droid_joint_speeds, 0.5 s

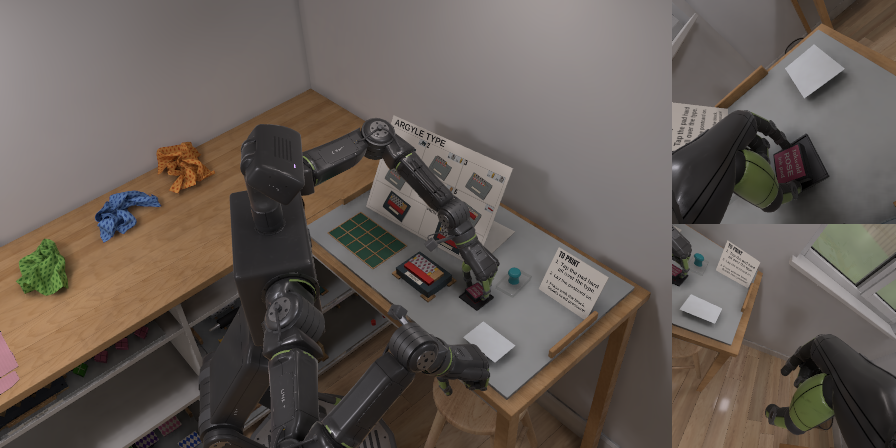R joints 118 100 -83 122 -81 85 -170, 337 -405 312, 0 0 -100, 97 25 0, 26, tips 15 18 124, 15 75 126, 7 43 74, -10 40 66, -21 39 59. L joints 89 31 -113 90 90 -30 0, 515 43 40, -1 0 -100, -51 86 0, 25, tips 13 -19 124, 21 -73 125, 7 -45 62, -11 -43 56, -22 -41 51. Torso joints 455. Base. Camera 107 -1128 1438, 4 74 -67, 98 -15 -11

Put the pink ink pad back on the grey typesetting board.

[0.00, 0.00, 0.00, 0.00, 0.00, 0.00, 0.00, 0.73, 0.000, 0.000, 0.000, 0.000, 0.000, 0.000, 0.000, 0.000, 0.000, 0.000, 0.000, 0.000, 0.000, 0.000, 0.000, 0.00, 0.00, 0.00, 0.01, -0.01, 0.00, 0.01, 0.60, -0.005, 0.061, 0.012, -0.006, -0.064, 0.014, 0.000, 0.001, 0.011, 0.000, 0.002, 0.007, -0.001, 0.001, 0.006, 0.000, 0.000, 0.000, 0.000]
